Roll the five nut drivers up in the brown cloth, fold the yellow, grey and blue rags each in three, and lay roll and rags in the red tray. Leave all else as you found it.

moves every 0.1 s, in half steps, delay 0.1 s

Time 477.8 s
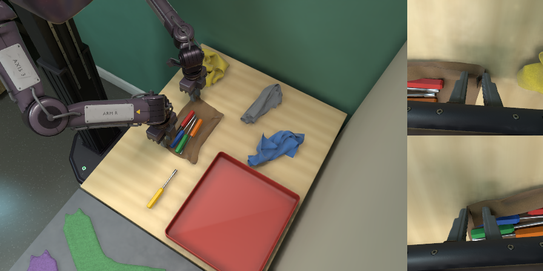C561 R473784401507600496553500585023e409683366 L499784450508600495554500584021e445700521

hold
L498498500
hold
hold
hold
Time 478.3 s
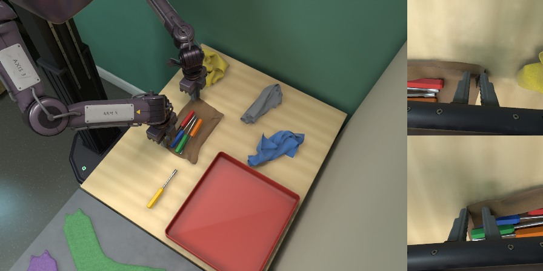C561 R473784401507600496553500585015e409683366 L499784450508600495554500584014e445700521

R498498500500500500493 L498498500500500500493
hold
hold
hold
hold
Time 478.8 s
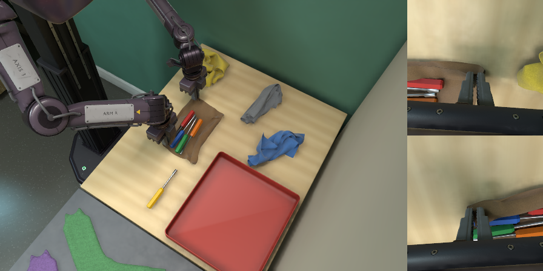C561 R473784401507600496553500585005e409683366 L499784450507600495554500584005e445700521

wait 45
R498500500500500498495 L498500502500500500495
hold
hold
R498498502
hold
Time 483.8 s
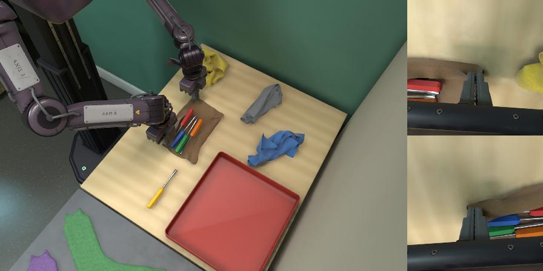C561 R473784401508600496553500585000e409683366 L499784450507600495554500584002e445700521

hold
hold
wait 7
R496496502 L498496500
R494492502 L496492502
R492486504 L494488504
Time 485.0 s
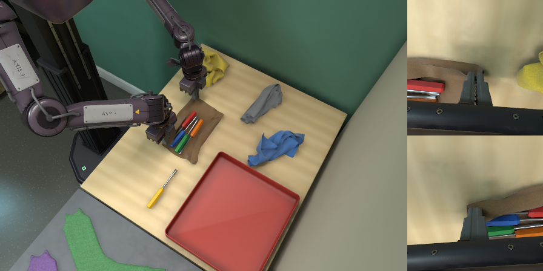C561 R473784402508600496553500585000e409683366 L499784450507600495554500584002e445700521

R490484504 L492486504
R488484504 L492484504
R488484504 L494484506
R492486504 L494488504
R494490504 L496490502
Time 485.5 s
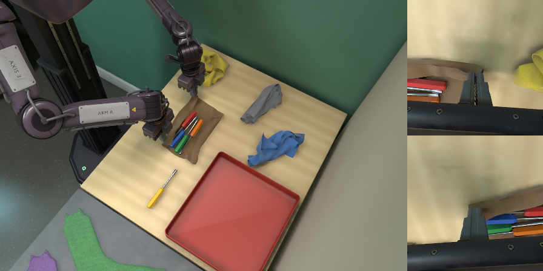C561 R471780402508600496553499585000e407683364 L497780451507600495554500584002e442699523

R496496502
L498498502
hold
hold
R498498502500500500510 L494498502
R496498502500500500509 L490500506
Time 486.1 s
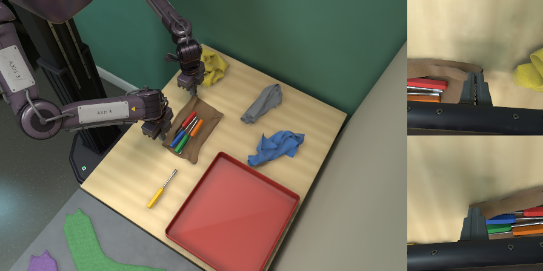C561 R470779403508600496553500585000e406683364 L497779451507600495554500584002e442699523

R496498502 L486500510
R496498502500500500513 L484500512
R496496504 L482500512
R494496504500500500509 L480500512
L478502512
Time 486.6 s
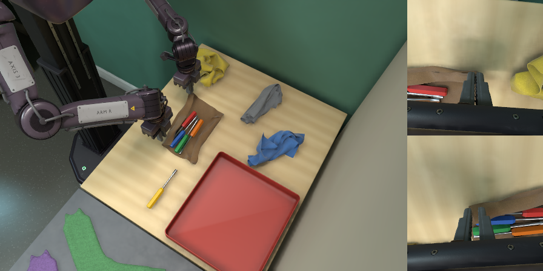C561 R470779403508600496553500585017e406683364 L493779454507600495554500584002e440698526

R496498504500500500504 L478504512
R496498504 L480504512
R496500504500500500504 L482504514
R494500502 L482506512
R496498502500500500503 L480510512
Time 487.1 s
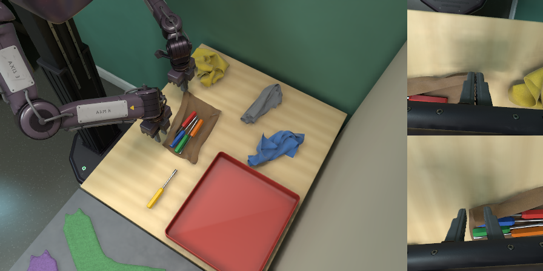C561 R469779404507600496553500585027e405683364 L488781457507600495554500584002e438696531

R496498502 L480510510
L484510510
L488508508
R498500502 L490506504
L494504502
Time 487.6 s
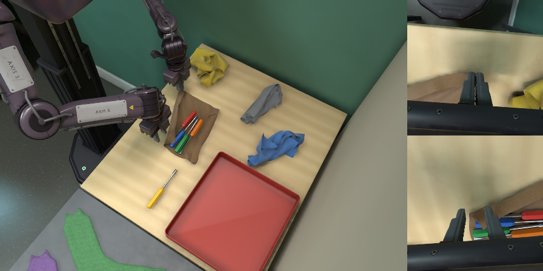C561 R468779404507600496553500585030e405683364 L484783459507600495554500584002e438695534

R498498502500500500503
R498498500
hold
hold
hold
hold
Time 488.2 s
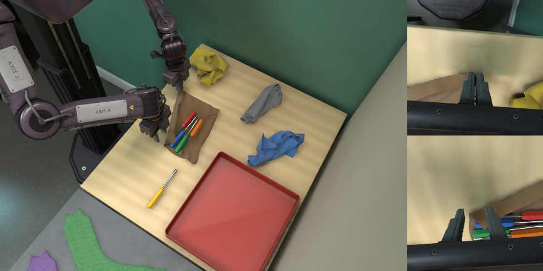C561 R468779404507600496553500585033e405683364 L484784459507600495554500584002e438695534

hold
R498498500500496500500 L502502500
R498498500500492500496 L506504498
R500496500498488500500e512490496 L510506494
R500496500498484502494 L512506490
R498496502500480502500 L512508490
